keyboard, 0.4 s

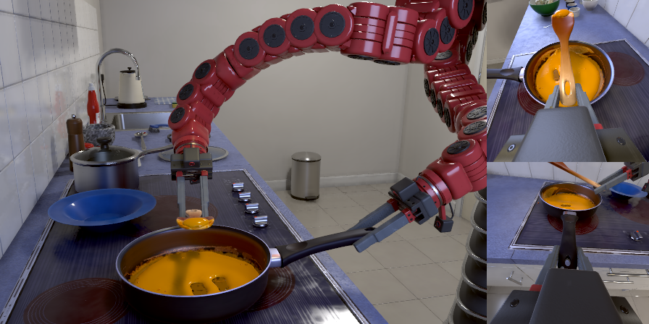R 197 337 724, -83 53 -15, -18 0 98, 33. L -90 314 770, 11 58 -81, -99 0 -13, 29. Camera 1315, 0 26 96, 100 0 0

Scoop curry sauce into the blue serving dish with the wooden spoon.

R> x5 L> x29
